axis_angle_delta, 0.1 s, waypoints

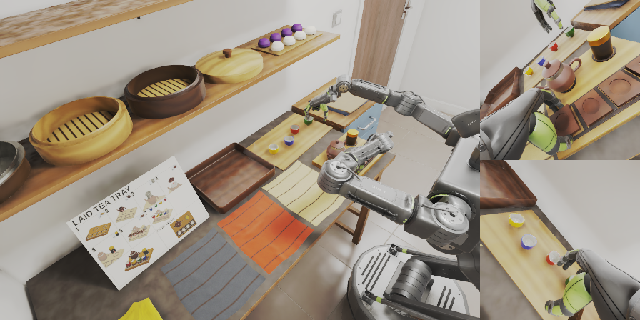R 682 -190 128, 0 1 -100, 97 26 1, 70, tips 15 4 124, 24 89 125, 6 90 125, -10 40 66, -22 39 59. L 406 -32 54, -1 0 -100, -99 10 1, 51, tips 15 -13 124, 24 -79 125, 7 -79 125, -10 -43 56, -22 -42 51. Base. Camera 95 903 939, 56 -51 -66, -73 -67 -11

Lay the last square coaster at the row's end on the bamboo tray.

right position: 0.0 0.1 0.0; rotation: -0.03 -0.14 -0.99 0.9; thumb: 0.0 0.0 0.0; index: 0.0 0.0 0.0; middle: 0.0 0.0 0.0; ring: 0.0 0.0 0.0; little: 0.1 0.1 0.0
left position: 0.0 0.0 -0.4; rotation: -0.18 -0.09 -0.98 0.5; gripper: 3.7; thumb: 0.1 -1.8 -0.3; index: -0.1 0.9 -0.1; middle: 0.0 0.9 -0.2; ring: 0.0 0.0 0.0; little: 0.1 0.1 0.1
base: 0.0 0.0 0.0
